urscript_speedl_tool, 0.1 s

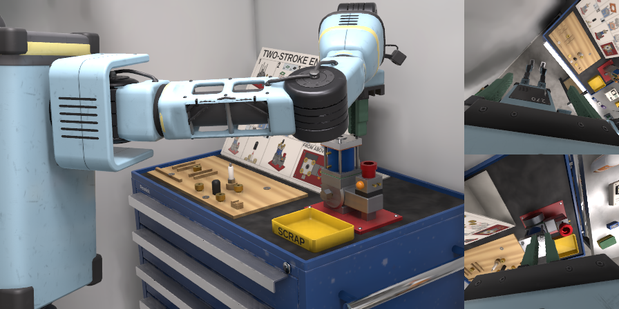R 224 382 1385, -1 100 0, 44 0 -90, 14. L -305 80 1588, 0 100 0, 93 0 -38, 110. Base. Camera 558, -2 29 96, 100 6 0

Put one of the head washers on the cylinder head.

speedl(in_tool([-0.003, -0.001, 0.017, 0.00, 0.00, 0.00]), a=5) # right
rq_move(240) # right
speedl(in_tool([0.000, 0.000, 0.000, 0.00, 0.00, 0.00]), a=5) # left
rq_move(0) # left
set_base([0.000, 0.000, 0.00])
